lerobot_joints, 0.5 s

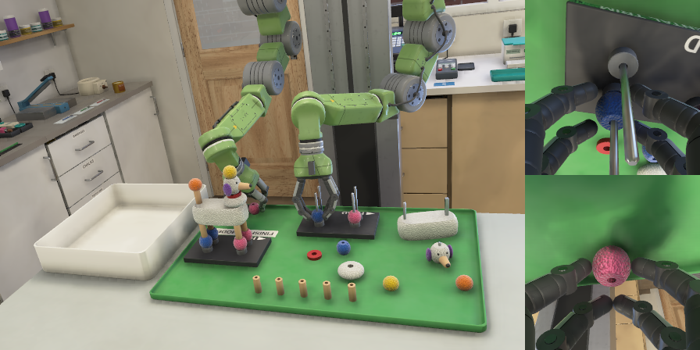R joints 7 -31 82 30 125 143 -143, 318 -222 35, -49 9 -87, -18 -98 0, 32, tips 19 -24 146, 18 24 146, -18 8 147, -18 -8 147. L joints -41 -20 45 78 26 -114 -3, 409 -25 55, 26 4 -97, -16 99 0, 24, tips 18 20 147, 18 -20 147, -18 -21 147, -18 21 146. Torso joints 834. Base. Camera 1462 265 647, -85 -34 -40, -31 94 -15
{"right_j1.pos": 7.2, "right_j2.pos": -31.2, "right_j3.pos": 81.8, "right_j4.pos": 30.3, "right_j5.pos": 125.2, "right_j6.pos": 143.1, "right_j7.pos": -143.2, "right_grip.pos": 25, "right_thumb_x.pos": 18.8, "right_thumb_y.pos": -24.2, "right_thumb_z.pos": 146.3, "right_index_x.pos": 18.4, "right_index_y.pos": 23.5, "right_index_z.pos": 146.4, "right_middle_x.pos": -18.4, "right_middle_y.pos": 7.6, "right_middle_z.pos": 146.7, "right_ring_x.pos": -18.4, "right_ring_y.pos": -7.7, "right_ring_z.pos": 146.6, "left_j1.pos": -41.5, "left_j2.pos": -19.9, "left_j3.pos": 44.7, "left_j4.pos": 78.1, "left_j5.pos": 25.8, "left_j6.pos": -114.0, "left_j7.pos": -3.1, "left_grip.pos": 19, "left_thumb_x.pos": 18.4, "left_thumb_y.pos": 20.1, "left_thumb_z.pos": 146.6, "left_index_x.pos": 18.4, "left_index_y.pos": -20.3, "left_index_z.pos": 146.7, "left_middle_x.pos": -18.4, "left_middle_y.pos": -20.8, "left_middle_z.pos": 146.6, "left_ring_x.pos": -18.4, "left_ring_y.pos": 20.6, "left_ring_z.pos": 146.4, "t1.pos": 834.4, "forward.pos": 0.0, "left.pos": 0.0, "turn_left.pos": 0.0}

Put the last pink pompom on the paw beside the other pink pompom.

{"right_j1.pos": 7.2, "right_j2.pos": -31.2, "right_j3.pos": 81.9, "right_j4.pos": 30.3, "right_j5.pos": 125.2, "right_j6.pos": 143.1, "right_j7.pos": -143.2, "right_grip.pos": 11, "right_thumb_x.pos": 18.8, "right_thumb_y.pos": -18.9, "right_thumb_z.pos": 145.2, "right_index_x.pos": 18.4, "right_index_y.pos": 16.0, "right_index_z.pos": 145.0, "right_middle_x.pos": -18.4, "right_middle_y.pos": -1.6, "right_middle_z.pos": 143.5, "right_ring_x.pos": -18.4, "right_ring_y.pos": 1.5, "right_ring_z.pos": 143.5, "left_j1.pos": -41.5, "left_j2.pos": -19.9, "left_j3.pos": 44.7, "left_j4.pos": 78.1, "left_j5.pos": 25.9, "left_j6.pos": -114.0, "left_j7.pos": -3.1, "left_grip.pos": 19, "left_thumb_x.pos": 18.6, "left_thumb_y.pos": 20.5, "left_thumb_z.pos": 147.3, "left_index_x.pos": 18.4, "left_index_y.pos": -20.5, "left_index_z.pos": 146.7, "left_middle_x.pos": -18.4, "left_middle_y.pos": -21.3, "left_middle_z.pos": 146.7, "left_ring_x.pos": -18.4, "left_ring_y.pos": 21.0, "left_ring_z.pos": 146.8, "t1.pos": 834.4, "forward.pos": 0.2, "left.pos": -0.1, "turn_left.pos": 0.0}
